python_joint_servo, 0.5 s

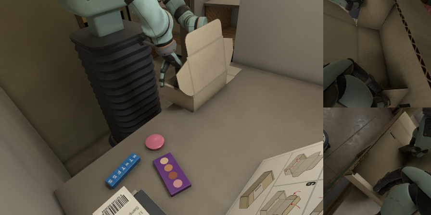R joints 112 12 -145 81 -27 21 122, 478 -54 937, 11 -45 -89, 10 89 -44, 49, tips 13 7 104, 17 68 105, 4 70 104. L joints 22 25 -31 95 35 -62 -6, 515 154 885, 41 28 -87, -60 80 -3, 0, tips 13 -28 104, 17 -37 104, 4 -40 104. Torso joints 358. Base. Camera 898 -399 1286, -63 44 -63, 65 75 -12
right.servo_j([1.959, 0.215, -2.533, 1.408, -0.475, 0.363, 2.122])
right.gripper.move(0.049)
right.move_thumb(0.013, 0.007, 0.104)
right.move_index(0.017, 0.068, 0.105)
right.move_middle(0.004, 0.070, 0.104)
left.servo_j([0.384, 0.441, -0.534, 1.654, 0.607, -1.081, -0.108])
left.gripper.move(0.000)
left.move_thumb(0.013, -0.028, 0.104)
left.move_index(0.017, -0.037, 0.104)
left.move_middle(0.004, -0.040, 0.104)
torso.move(0.358)
base.move(0.000, 0.000, 0.000)

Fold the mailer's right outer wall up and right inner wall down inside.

right.servo_j([1.906, 0.211, -2.521, 1.370, -0.561, 0.371, 2.175])
right.gripper.move(0.055)
right.move_index(0.019, 0.076, 0.106)
right.move_middle(0.004, 0.074, 0.105)
left.servo_j([0.393, 0.437, -0.535, 1.644, 0.611, -1.085, -0.108])
left.move_thumb(0.017, -0.053, 0.093)
left.move_index(0.015, -0.018, 0.092)
left.move_middle(0.004, -0.037, 0.103)
torso.move(0.355)
